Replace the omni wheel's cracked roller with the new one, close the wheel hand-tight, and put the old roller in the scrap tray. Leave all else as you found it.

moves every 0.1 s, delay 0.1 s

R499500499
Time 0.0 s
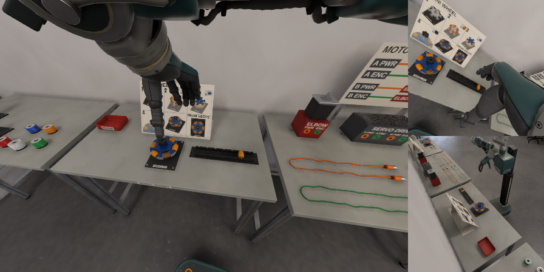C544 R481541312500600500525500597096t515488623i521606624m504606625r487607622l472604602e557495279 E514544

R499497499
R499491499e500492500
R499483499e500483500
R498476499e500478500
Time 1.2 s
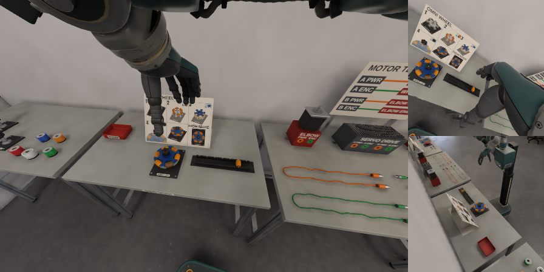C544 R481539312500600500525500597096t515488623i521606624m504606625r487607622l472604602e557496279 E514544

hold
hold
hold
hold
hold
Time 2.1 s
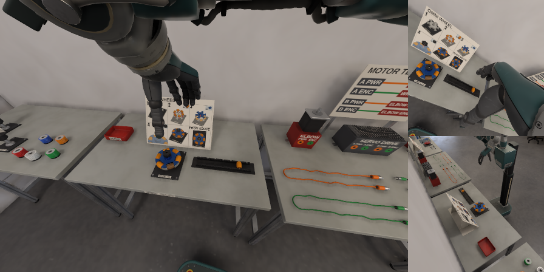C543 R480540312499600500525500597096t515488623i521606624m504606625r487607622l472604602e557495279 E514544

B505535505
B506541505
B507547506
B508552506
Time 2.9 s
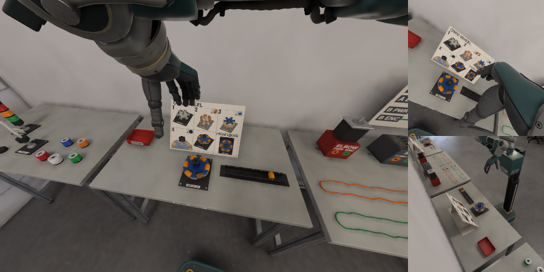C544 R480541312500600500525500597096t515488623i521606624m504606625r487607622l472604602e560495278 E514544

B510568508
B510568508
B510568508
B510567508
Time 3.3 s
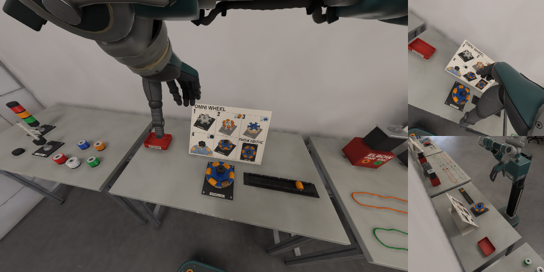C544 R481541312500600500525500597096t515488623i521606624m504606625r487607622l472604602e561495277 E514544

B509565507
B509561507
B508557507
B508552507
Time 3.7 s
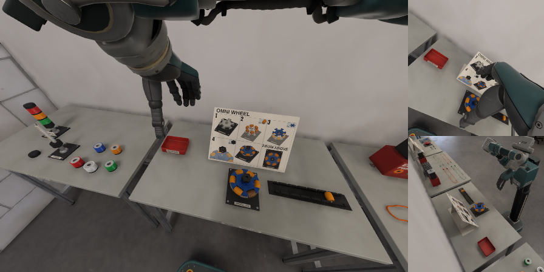C544 R481541312500600500525500597096t515488623i521606624m504606625r487607622l472604602e561495277 E514544

B507547506
B507541505
B505535504
B504528503
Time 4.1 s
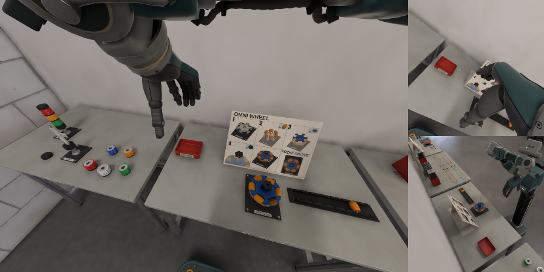C544 R481541312500600500525500597096t515488623i521606624m504606625r487607622l472604602e559495278 E514544

B503520502
B502512501
hold
hold
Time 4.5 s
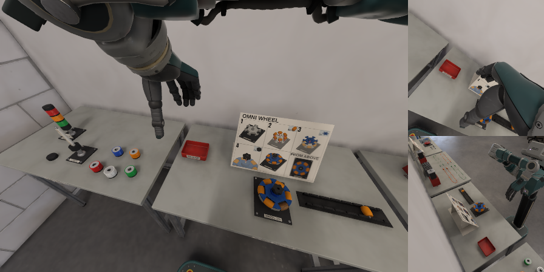C544 R481541312500600500525500597096t515488623i521606624m504606625r487607622l472604602e558495279 E514544

hold
hold
hold
hold
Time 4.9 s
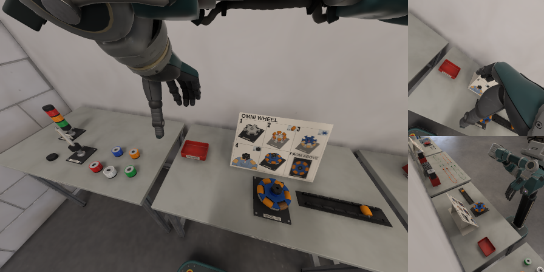C544 R481541312500600500525500597096t515488623i521606624m504606625r487607622l472604602e557495279 E514544

E490501
E465505
E432510
E401514
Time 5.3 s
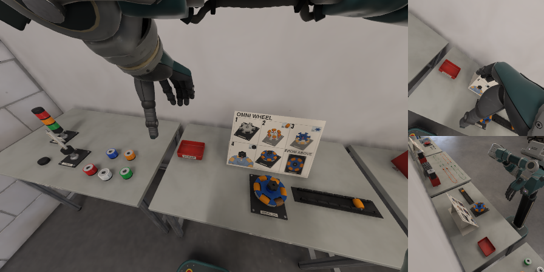C544 R475540311500600500518500598096t515488623i521606624m504606625r487607622l472604602e554495283 E510544

E384516
E385516
E405513
E439509
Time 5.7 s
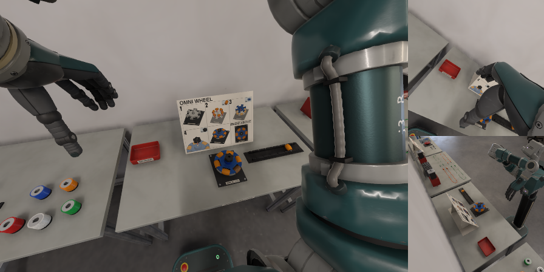C548 R442539294500600500473500596096t515488623i521606624m504606625r487607622l472604602e525494304 E483548

hold
hold
hold
hold
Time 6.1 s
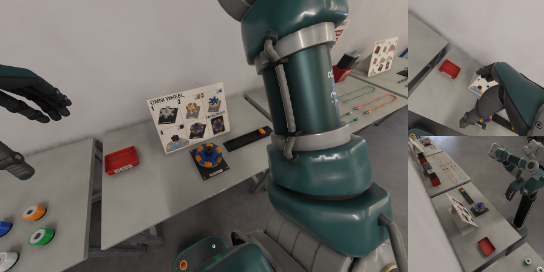C549 R433539285500600500458500591096t515488623i521606624m504606625r487607622l472604602e513493307 E475549

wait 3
Rr500499500
Ri501500500m501500500r500480501l501492504
Ri502500500m502500500r501448487l503463506
Rr502437457l507439486
Ri502500500r502457447l507445457
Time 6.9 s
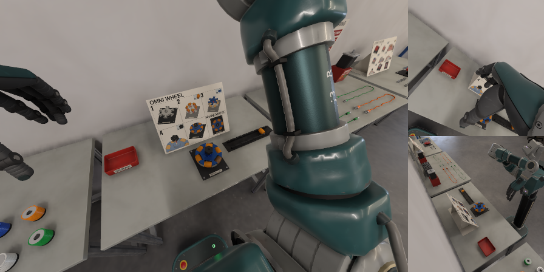C549 R433539285500600499458500591096t515488623i522605624m505606625r488569617l473581609e513493307 E474549

Rr502485460l504472453
Rr501498486l501496471
Rr500500498l500501493
R501501499500501500500t500502501i500494501m500497500r500500497l500501497
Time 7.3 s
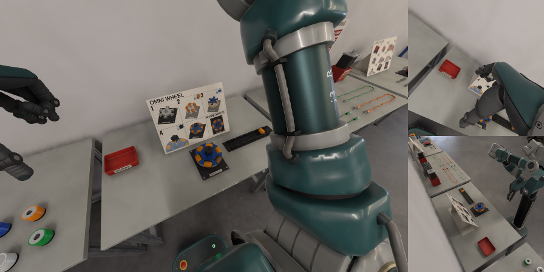C549 R433539285500600500458500591096t515488623i524605624m506606625r490540570l479539562e513493307 E474549

R507507505500506500500t500508501i500489501m500492500l500500498
R515515512500513500500t500511501i500486501m500488500
R524525521500521500500t500512501i500488500m500488500
R529531526500526500500t500512500i500489500m500488500
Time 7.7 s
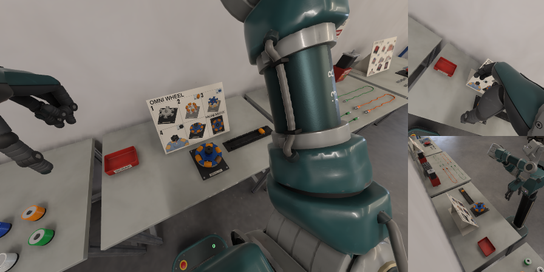C549 R437543289500600499470500595083t515497624i524592626m506597625r490540567l479539560e515494308 E474549

R532534528500528499500t500512500i500496500m500488500e514499503
R532534528501529499500t500505500i500496500m500495500e515494498
R532533528501529500500t500505500m500495500e513498501
R532533528500529500500t500508500i500495500r500500499l500500499e510506508
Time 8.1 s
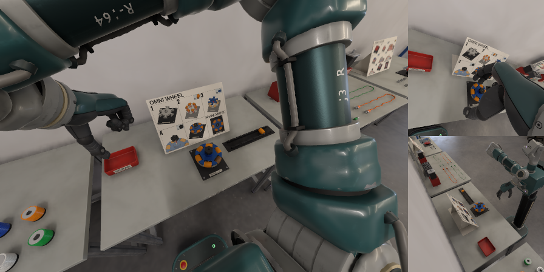C549 R450557301499600500510500599062t515508624i524585626m506585625r490540566l479539560e520493310 E474549

R532533529500529499500t500501500i500499500l501500500
R532534529500529499500t500505500i500497500m500496500
R532534528501529499500t500498500i500501500m501500500
R532533528501529499500
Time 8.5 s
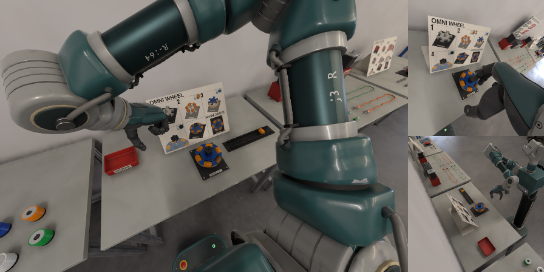C549 R464571313499600499550501587054t515513625i524582626m506581625r490540566l479539559e525497314 E474549

R532533528500529500500
R532534528500528500500m500501500e514518514
R532534528500528499500
R532533528501529499500
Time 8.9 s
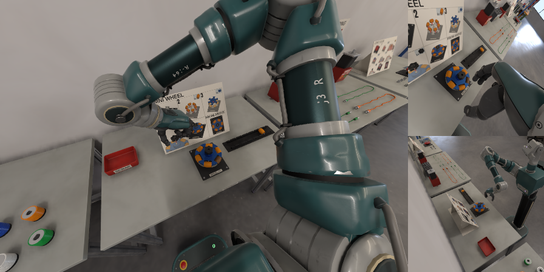C549 R477586325499600500581501559056t515511624i524583626m507583625r490540566l479539559e530505320 E474549

R532533528501529500500
R532533528501528500500e520529515
R531534528500528500500
R530535527500528499500
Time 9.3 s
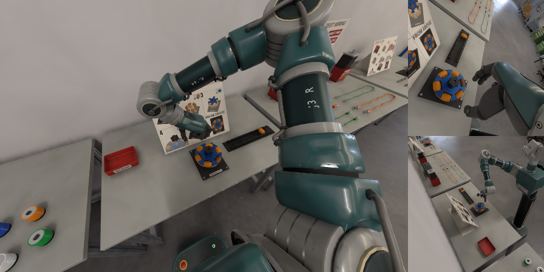C549 R491599337500600500598500522057t515511624i524583626m507583625r490540566l479539559e537514326 E474549

R525537522501523499500
R519539516501516500500
R511534509501508500500
R505525503
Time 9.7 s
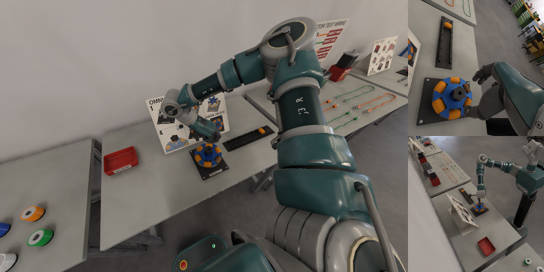C549 R501615346500600500600500492057t515511624i524583626m507583625r490540566l479539559e542526330 E474549

R500513499
hold
Re503504501
R500499499
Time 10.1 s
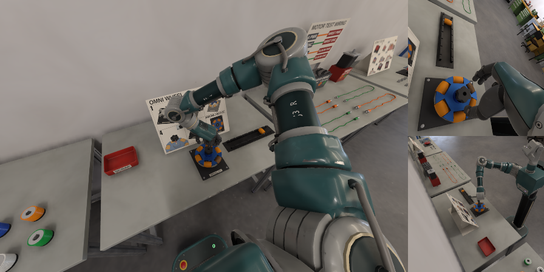C549 R501620347500600500600500491057t515511624i524583626m507583625r490540566l479539559e541530332 E474549

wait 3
R499499498
hold
R499499498
hold
R500499498
hold
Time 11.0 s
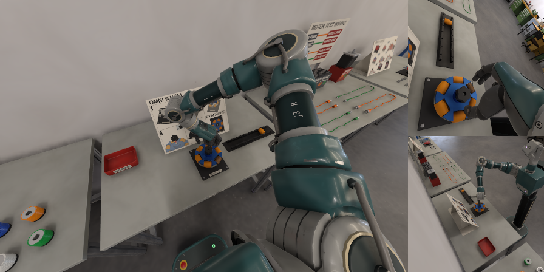C549 R501620347500600500600500491057t515511624i524583626m507583625r490540566l479539559e542531332 E474549

R501505498
R503514498
R504522498e504522505
R505525498e507525505
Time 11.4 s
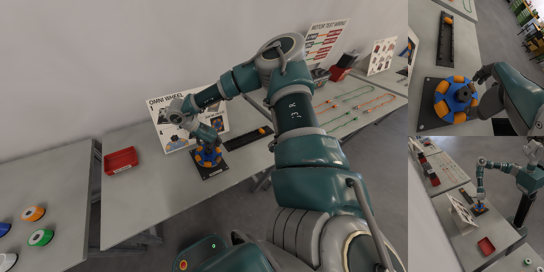C549 R502624347501600500600500492057t515511624i524583626m507583625r490540566l479539559e542532332 E474549

R505524498t500505500i500495500m500494500
R502521498t500511500i500489500m500489500
R499515498t500512500i500488500m500488500
R499507498t500511500i500487500m500488500
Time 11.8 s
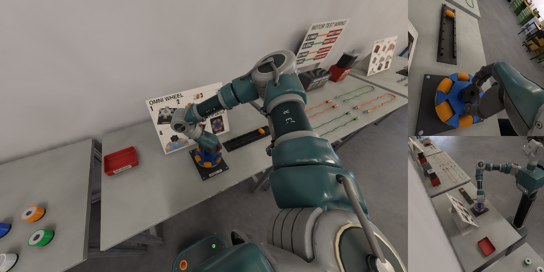C549 R503634346500600500600500491043t515518625i524576626m507575625r490540566l479539559e543541334 E474549

Rt500498500i500497500m500495500
R500500499500500501500t500506499i499495499m500497499
Rt502523494i498489497m499491496r500501498l500500498
Rt504538486i498482494m499485493r500500497l500500497
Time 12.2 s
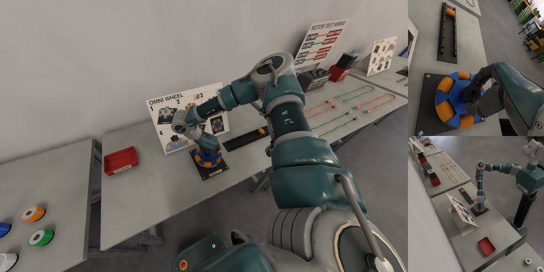C549 R504635346500600500600500491037t515519625i524571626m506570626r490540566l479539559e542542334 E474549

Rt504541484i498480493m499483492
Rt504541484i497478493m500481492r500500497l501500497
Ri497477493r500500497
R500499498500497500500l501501498
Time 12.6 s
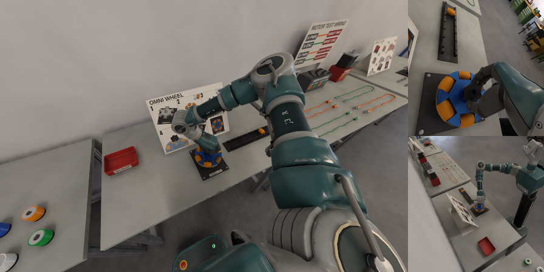C549 R503635346500600500600500491034t515522624i524571625m506570625r490540562l479539556e542542334 E474549

R500500499500493500500m499481493r500500497l500500498e506506500
R499500499500483500500
R499500499500472500500r500501497l500500498
R499500499500462500500e513502498
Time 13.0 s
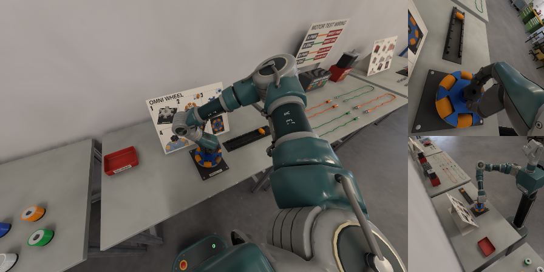C549 R503635346500600500600500508033t515522624i525571625m506570625r491540559l479539554e544543334 E474549

R499500499500457500500e522507497
R498499498500464500500t502521495i498488498m500490497e521508497
R498499498500480500500t501500500i500499500m500499500r500499501l500500501
R496500497t500499500i500501500m500501500
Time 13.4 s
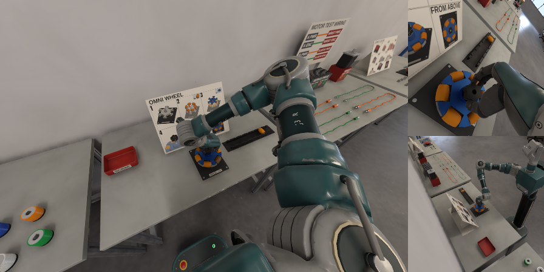C549 R503634347500600500582500557034t515522624i524572626m506571625r491541558l479540552e550544333 E474549

R493499495500500500500t500498500i500501500m500501500
R491499494t500498500i500501500m500501500
R490499492t500497500i500500499m500500499
R488499496t500492500i500503499m501504499r500500502l500500502
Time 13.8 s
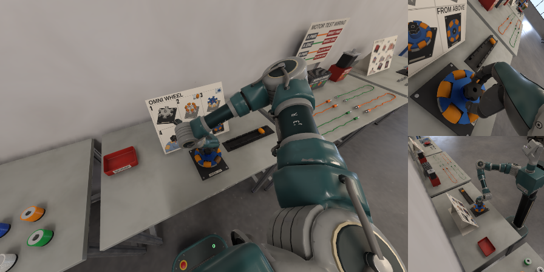C549 R502634346501600500582500558044t516520624i525579626m505578626r491540559l479539553e549544333 E474549

R485499505i499502499m501503498r500500503l500500503
R479499509t500495500i498499499r500499503
R474499507m501495499r500500502
R473499497i499498500m501490499r500500502l500500502
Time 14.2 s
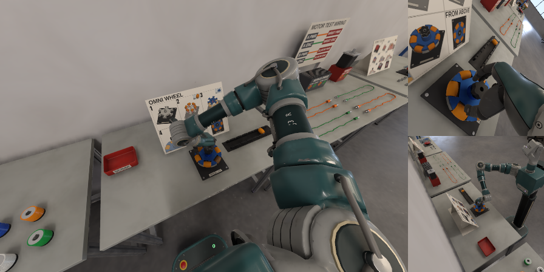C549 R496634348501600500582500558059t515513624i524582625m506591625r491539562l479539556e545544334 E474549

R477499483t500501500i500498501m500487499r500500502
R488499473m499486499l500500502
R502499469m498490499r499500502l500500502
R513500471
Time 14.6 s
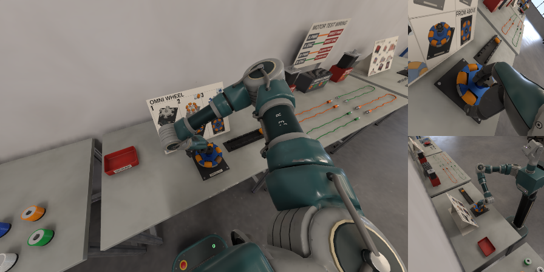C549 R489634342500600500581500559051t515513624i523581626m507577624r491539564l478539558e538545335 E474549

R518501473m499500500
R522501481m500502501r500501501
R527500494500501500500m500504501
R525499510m500504501
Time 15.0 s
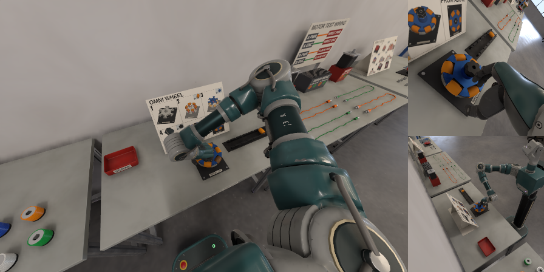C549 R497634333500600500581500558049t515514624i523580626m506576624r490540565l478539559e542546335 E474549

R514499522
R500499526
R490499524i502503500m500501500e496495501
R483499521i504500500
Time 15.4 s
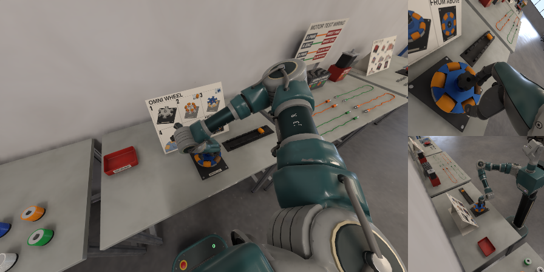C549 R502634341500600499582500557053t515514624i521585626m506580625r490540566l478539559e549545334 E474549

R483500518i504493500
R480499514i502491500
R474499507i501493499m501492500
R472500496i499499500m501489500
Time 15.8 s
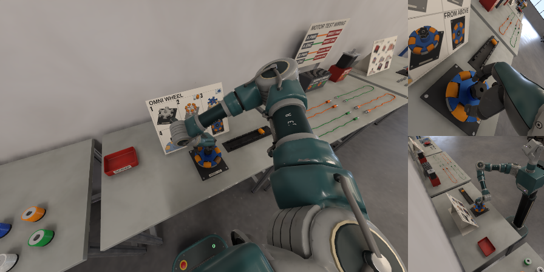C549 R496635348500600500582500557056t515514624i525580626m506589626r490540566l478539559e545545334 E474549

R476500482i499501500m500487499
R488500472m499486498
R501500468m498490498
R512500470m499497499
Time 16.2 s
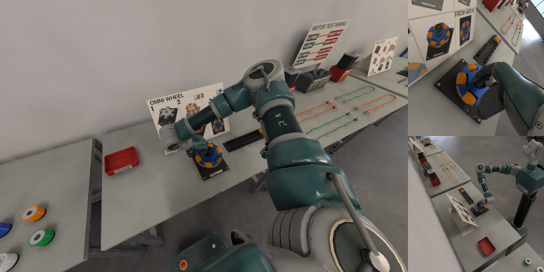C549 R490634342500600500582500558049t515514624i524580625m507575624r490540566l478539559e539546335 E474549

R517501473m499501501
R521501481m499503501
R527500494i500501500m500505501
R525499509m500505501
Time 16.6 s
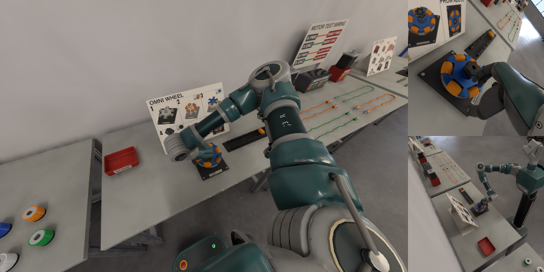C549 R497635333500600500582500558049t515514624i524580625m506575625r490540566l478539559e542547335 E474549

R514499522
R500499526m500502500e503496498
R490499523i502503500e493496500
R483499520i502500500
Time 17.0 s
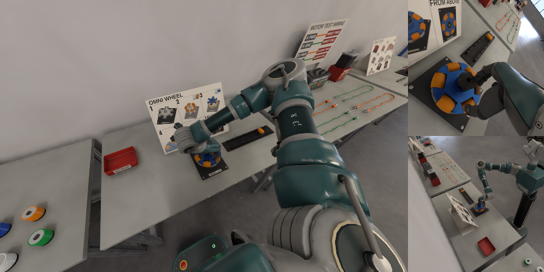C549 R502634341501600500582500557053t515514624i522584625m506580625r490540566l478539559e549544334 E474549

R483499518i502494500
R480499514i502492500
R474499507i501493500m501492499
R472500496i500498500m501489499
